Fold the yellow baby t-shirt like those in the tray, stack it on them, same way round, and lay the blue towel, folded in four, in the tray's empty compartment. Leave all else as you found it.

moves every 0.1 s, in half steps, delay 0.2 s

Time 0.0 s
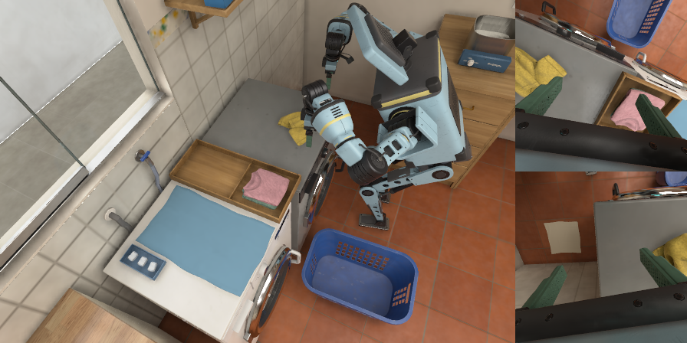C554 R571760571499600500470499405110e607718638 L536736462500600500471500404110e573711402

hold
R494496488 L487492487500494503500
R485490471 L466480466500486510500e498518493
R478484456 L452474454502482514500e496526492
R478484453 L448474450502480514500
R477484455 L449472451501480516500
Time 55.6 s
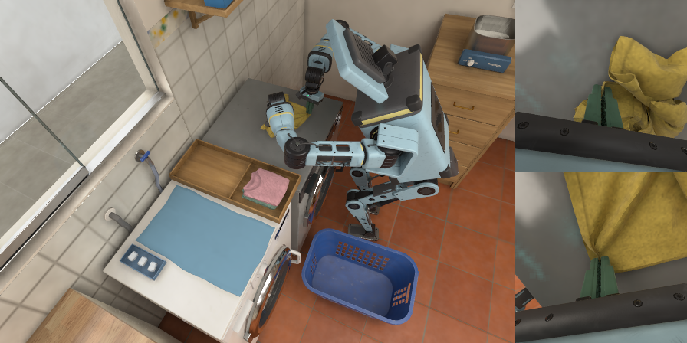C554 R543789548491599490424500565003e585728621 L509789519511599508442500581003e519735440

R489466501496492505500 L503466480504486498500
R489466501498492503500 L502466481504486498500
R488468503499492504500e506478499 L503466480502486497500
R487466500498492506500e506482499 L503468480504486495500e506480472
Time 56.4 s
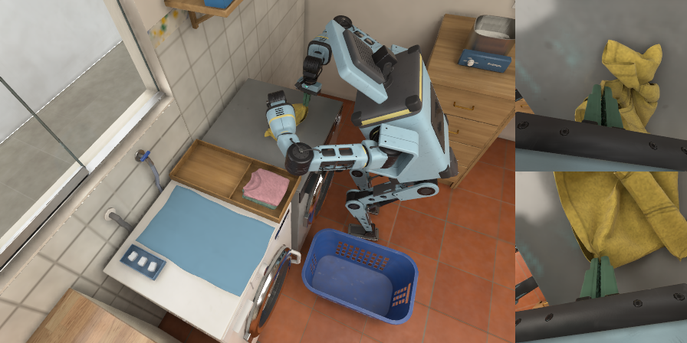C554 R538775549486598484417497555003e588723622 L511776511512598517426498567003e520729427

R474456505498492509500 L488456496509486504500
R474456505497492510500 L488454496509486504500
R474456505497494510500 L488454496509486504500
R474454505498494509500 L488454496509486504500
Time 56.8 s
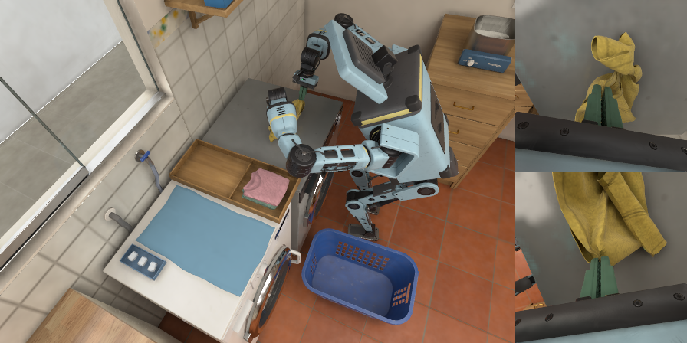C554 R533766550481597482414492550003e588720622 L508766510508597524420492559003e521726423

R472454504498492509500 L486454495509486504500e509478482
R472456504497492510500 L486456495509486504500
R474456505497492510500 L488454496509486504500
R475456506498492509500 L488456496509486504500
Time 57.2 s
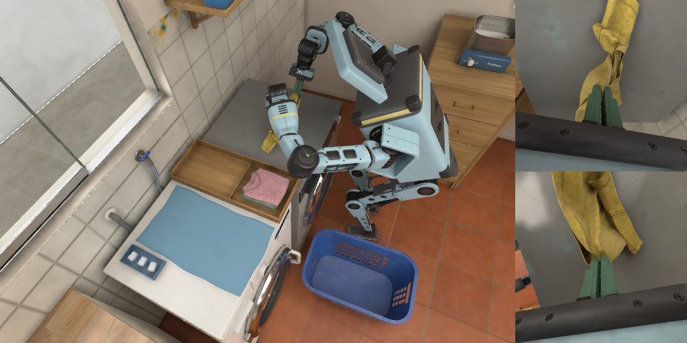C554 R526754551474594479412486545003e589717621 L505754508501595532414484548003e523720418

R474454505498492509500e500482493 L485454496509486504500
R472454504497492510500 L486454495509486504500
R474454505497492510500 L488454496509486504500
R478452506499496512500 L486452499510490507500e509478492
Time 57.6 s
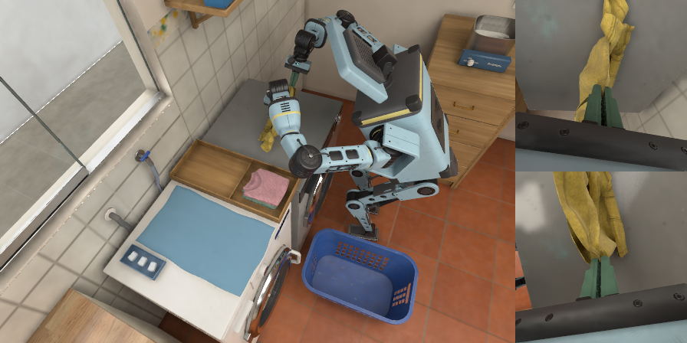C554 R521746553470592476411482541003e589715620 L503746508495592538410479539003e524718416

R479452504500498513500 L482452504508494509500e508478496
R479452504500500513500 L484452505508496509500e507480500
R480452507500500513500 L485454506508494509500
R480450507500500513500 L484450505510494510500
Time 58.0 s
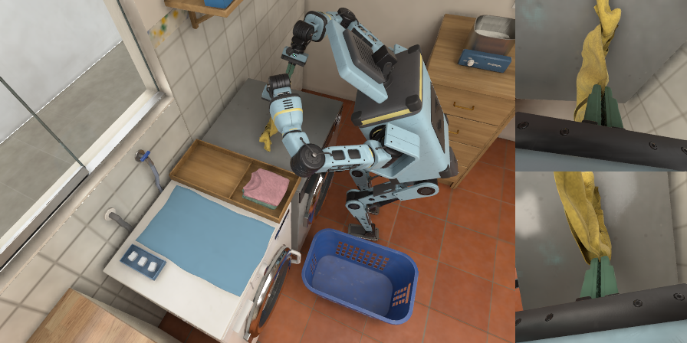C554 R516735554463589474411474537003e589712618 L500735507487589543409472530003e526714415

R481450505499500514500 L484450505509496512500
R481452505501500516500 L484450505507496510500
R481452505500500513500 L485452506508494509500
R479452504500500513500 L484452505508494509500
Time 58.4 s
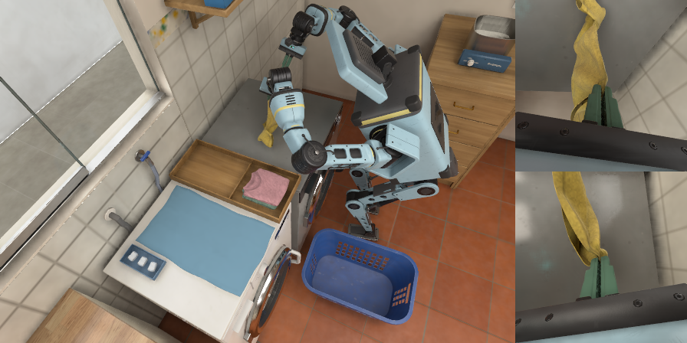C554 R512723555454585474414465538003e589708617 L496723509478584549410463525003e527710416

R479452504500500513500 L482450504507496510500
R481450505500500513500e504478491 L484450505507496510500e508478506
R481450505499500514500 L485452506510494510500e508480503
R481450505499500514500 L484450505510494510500e508482503
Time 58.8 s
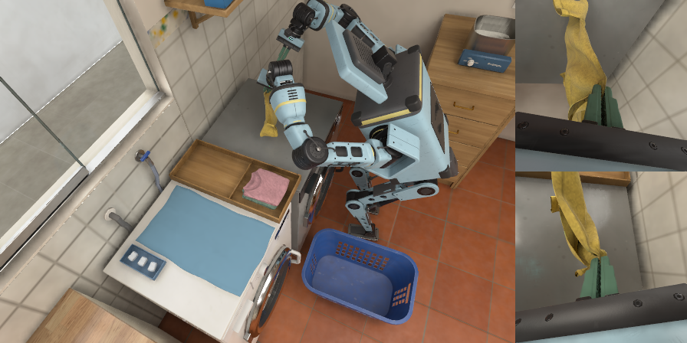C554 R508714556447581474417458537003e588706615 L493714510472581552412457520003e528707417

R481456505500500513500 L484454505508496509500
R488472503501500508500 L490472503505496506500
R496490502 L497492500
hold
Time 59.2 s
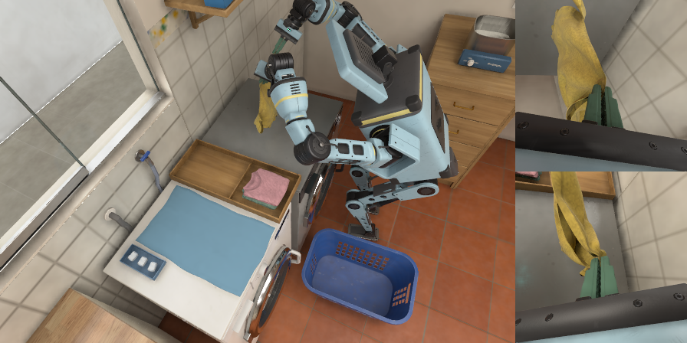C554 R504703557439575474422450537003e589702613 L489703511465575556415450514003e530703419

hold
hold
hold
hold
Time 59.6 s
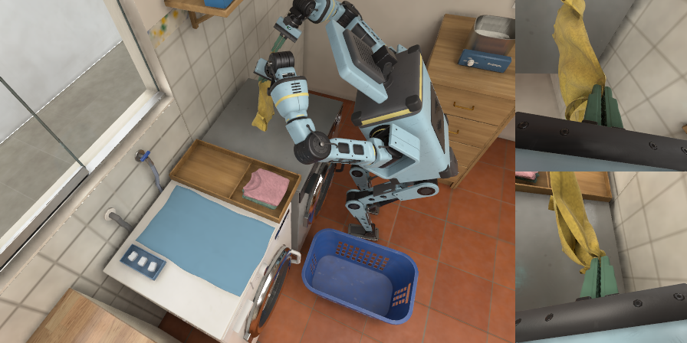C554 R503702558438574474423449537003e589701612 L489702511463574556415448512003e530703419

hold
hold
hold
hold
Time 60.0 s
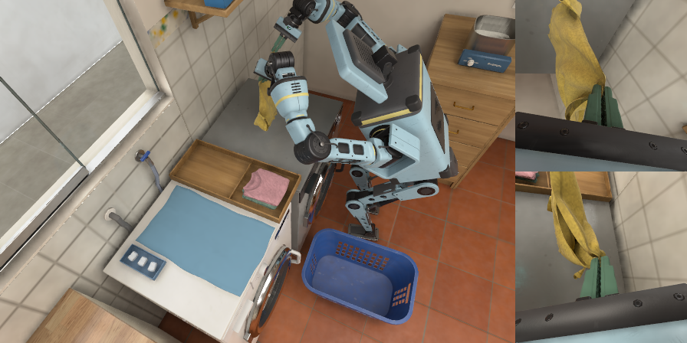C554 R503702558438574474423449537003e589701612 L489702511463574556415448512003e530703419

hold
hold
hold
hold
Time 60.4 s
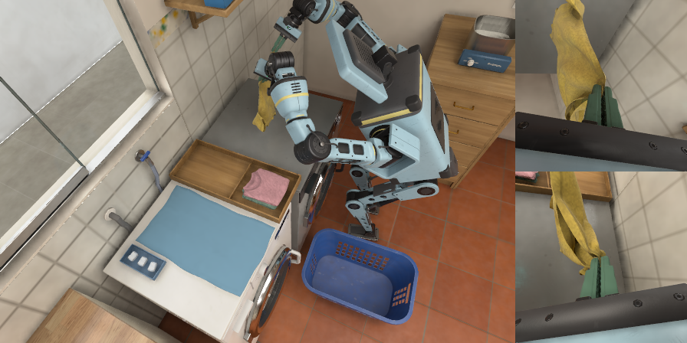C554 R503702558438574474423449537003e589701612 L489702511463574556415448512003e530703419

hold
hold
hold
R488500509502502504500 L482500507499500504500
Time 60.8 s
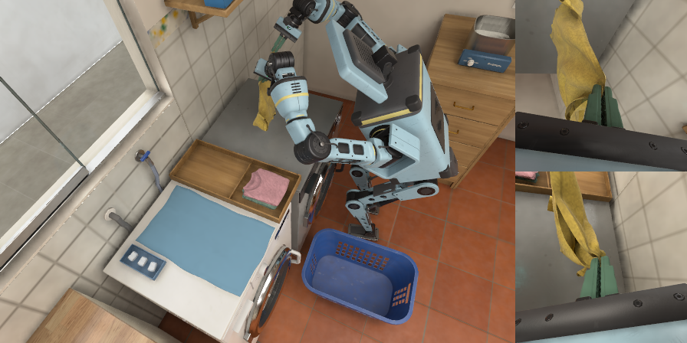C554 R503702558438574474423449537003e589701612 L489702511463574556415448512003e530703419

R474498518504504505500 L466500512500500507500
R467500523504504505500 L459502514500498507500
R469500521505504506500 L457500513500498507500
R471500521504504508500 L460498512500498510500
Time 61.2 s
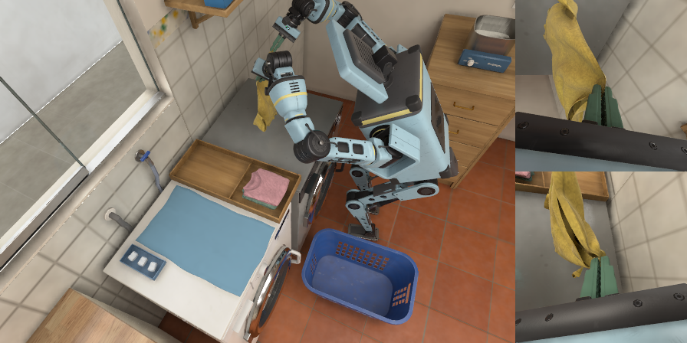C554 R501702560437574476424447538003e588702612 L485702512462573556416446513003e529703421

R471498521504504508500 L462498514500498510500
R470500523504504505500 L459500514500498510500
R470500523504504505500 L459502514500500507500e499496522
R470500523504504508500 L459500511500498507500
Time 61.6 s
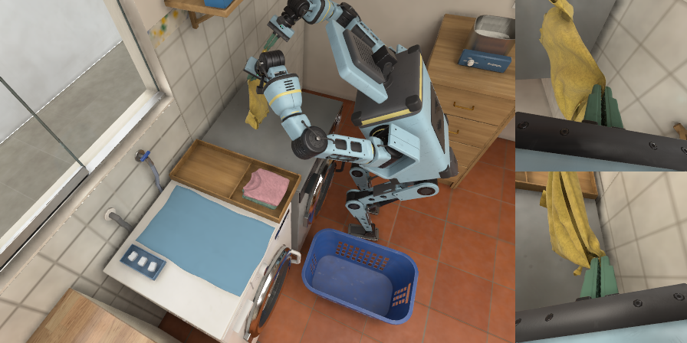C554 R494702564433571480428442538003e587702611 L477702515457571555420442512003e528704426

R471500521504504508500 L460496512500498510500
R471500521505504506500 L460500512500498510500
R473498519505502506500 L463500512501498508500
R482498514502502504500 L476500505
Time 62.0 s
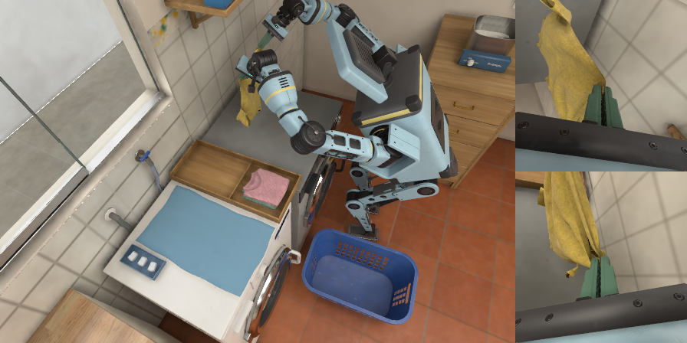C554 R488702569429569484431438539003e585703610 L468702518452569555423437512003e527703431

L493498502500500503500
hold
hold
hold
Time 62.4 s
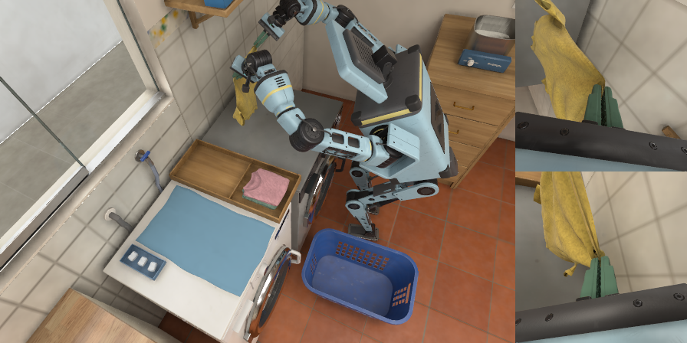C554 R484702572427567486434436538003e584704609 L462702520449567555425434511003e527704434

hold
hold
hold
hold
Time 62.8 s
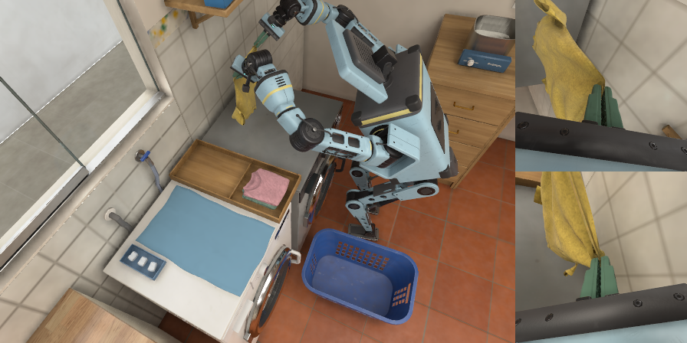C554 R484702572427567486434436538003e584704609 L463702520449567555426434511003e527704434

hold
hold
hold
hold
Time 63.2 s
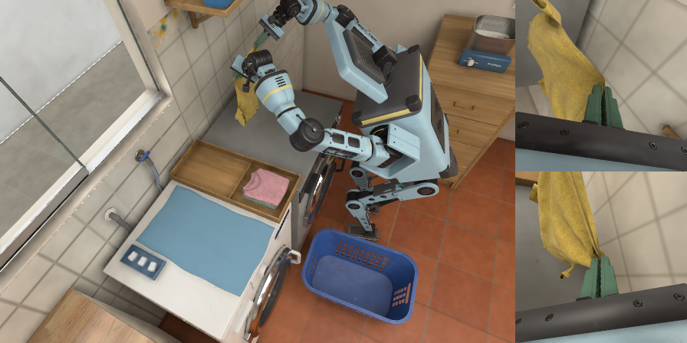C554 R484702572427567486434436538003e584704609 L463702520449567555426434511003e527704434

hold
hold
hold
hold
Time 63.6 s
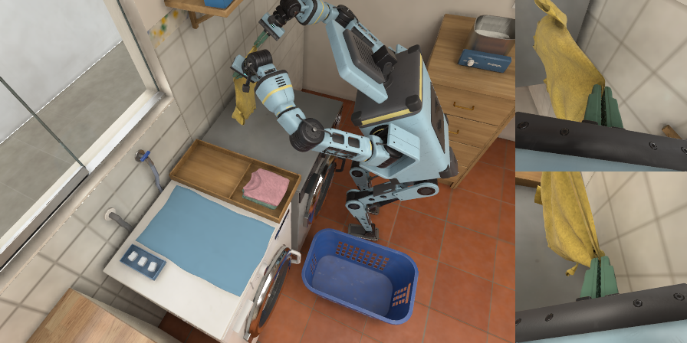C554 R484702572427567486434436538003e584704609 L463702520449567555426434511003e527704434

hold
hold
hold
hold
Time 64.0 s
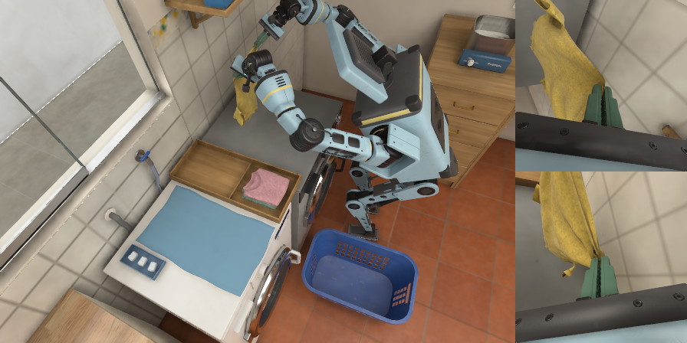C554 R484702572427567486434436538003e584704609 L463702520449567555425434511003e527704434

hold
hold
hold
hold
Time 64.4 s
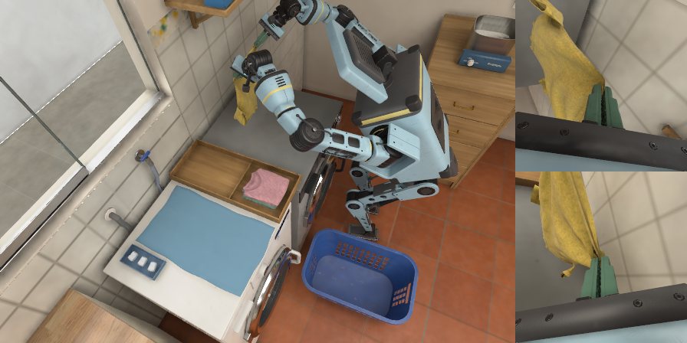C554 R484702572427567486434436538003e584704609 L463702520449567555425434511003e527704434

hold
hold
hold
hold
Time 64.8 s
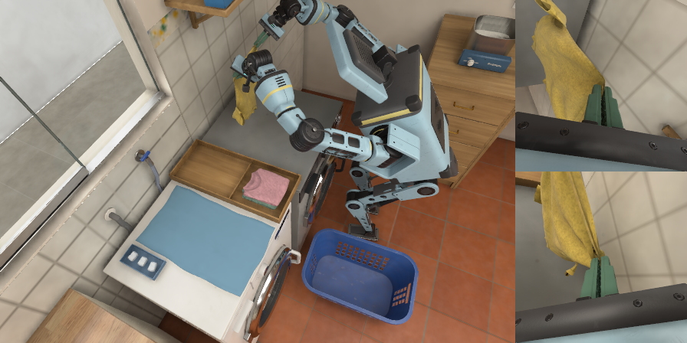C554 R484702572427567486434436538003e584704609 L463702520449567555425434511003e527704434

hold
hold
hold
hold
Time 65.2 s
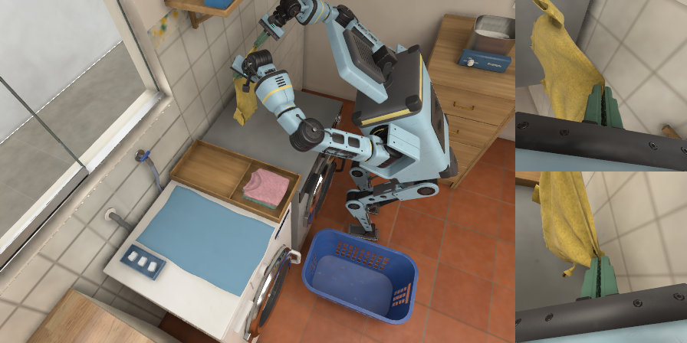C554 R484702572427567486434436538003e584704609 L463702520449567555425434511003e527704434

hold
hold
hold
hold
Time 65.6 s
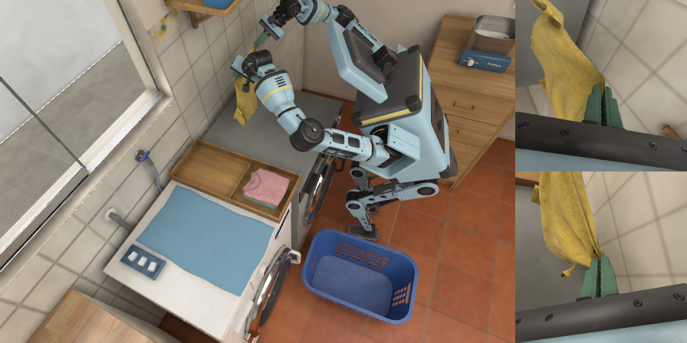C554 R484702572427567486434436538003e584704609 L463702520449567555425434511003e527704434

hold
hold
hold
hold
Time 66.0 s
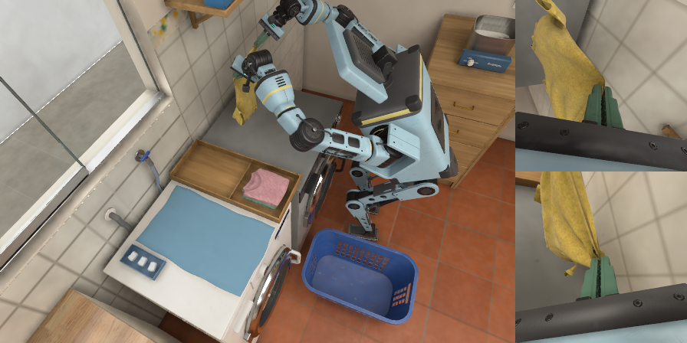C554 R484702572427567486434436538003e584704609 L463702520449567555426434511003e527704434

hold
hold
hold
hold
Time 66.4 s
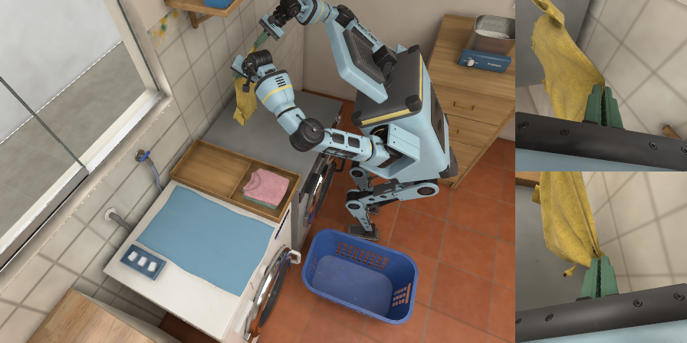C554 R484702572427567486434436538003e584704609 L463702520449567555425434511003e527704434

R503502500 L501502498
R507514498498502499500 L505514496497502500500
R511526496 L511524496
R514530495498502496500 L514530495497504498500
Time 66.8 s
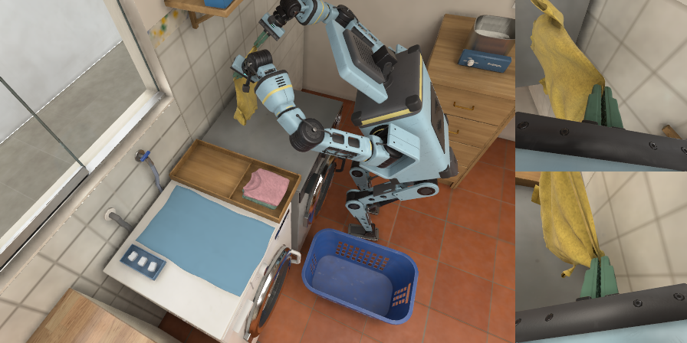C554 R484702572427567486434436538003e584704609 L463702520449567555426434511003e527704434

R515530494498504496500 L515532494497504498500
R515530494498504496500 L513530493498504499500
R516532495496502495500 L515530494496504499500
R520532493496500495500 L520532493495504496500
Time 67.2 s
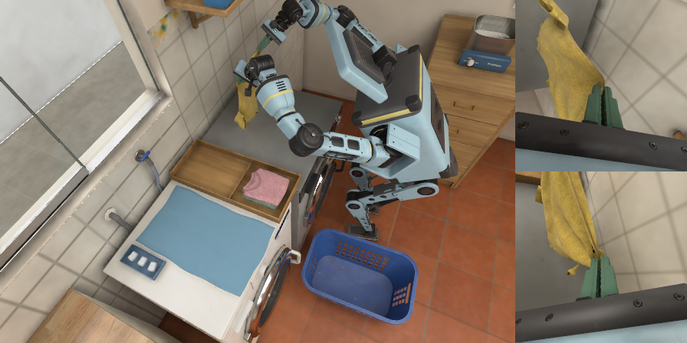C554 R487708571428568487433438541003e585706612 L466708519451568554425435515003e526707430

R526534492498500493500 L526534489498502493500e501506476
R528534489499500492500e515502514 L528534486496502492500
R530534487499498492500e511500511 L530532487496502492500
R531532489499498492500e509506512 L528534489496502492500
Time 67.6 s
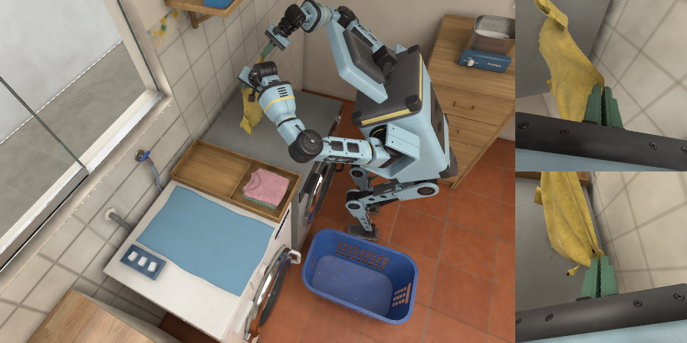C554 R491715569431571486431442543003e587709616 L470715517455571554424438518003e525710425

R530536490499498492500 L528536489496502492500
R528534489499498492500 L528536489496502492500
R528534489497500490500 L530534487496502492500
R528534489497500490500 L528534486496500492500
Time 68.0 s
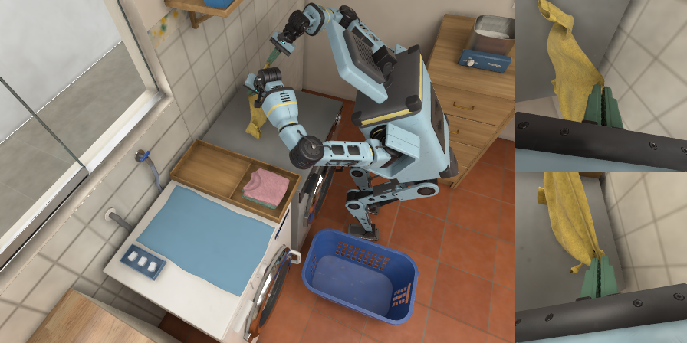C554 R498724566436575484427447542003e590711619 L477724514460575552420443521003e526712419

R528534489499498492500 L528534489496500492500
R530534490500498490500 L528534489496502492500
R531534489500498490500 L528534489496502492500
R530534487499500492500 L530534487494502491500
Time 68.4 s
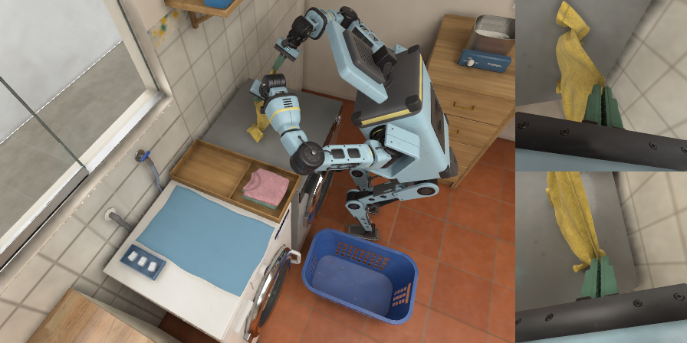C554 R504730564440578483424451543003e591712621 L482730512464578551418448522003e526715416

R530534487499500492500 L531532486494502491500
R531532489500498490500 L531532489494502491500e504504485
R531532489500498490500 L530532487494502491500
R531532489497500490500 L530532487496502492500
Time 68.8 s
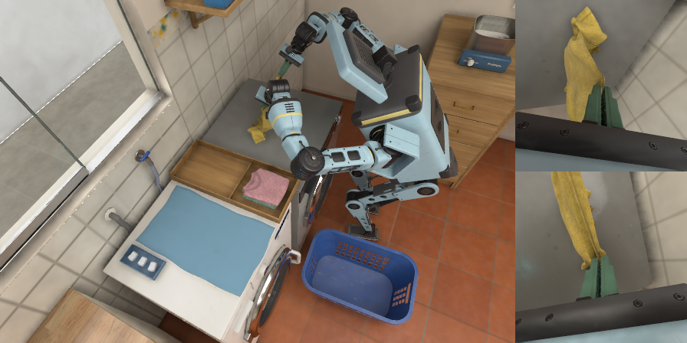C554 R510738561446582482420457542003e593715623 L489738509470582548415454525003e526717413

R531534489497500490500 L530534487496502492500
R531532489500498490500 L530534487493500492500
R531532489500498490500 L533532487493502492500
R531532489500498490500e506500505 L533532487494502491500
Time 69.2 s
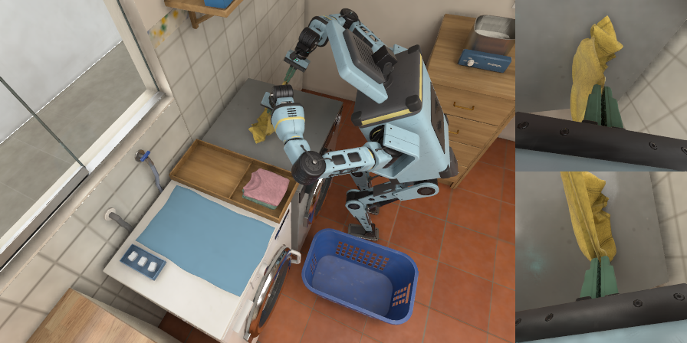C554 R517745559452585481417463542003e594717624 L496745506475585546413460528003e526719410

R531532489500498490500e506500505 L530532487494502491500
R531532489499500492500 L530532487494502491500
R531534489499500492500 L533532487496500492500
R531532489500498490500 L533532487495500494500
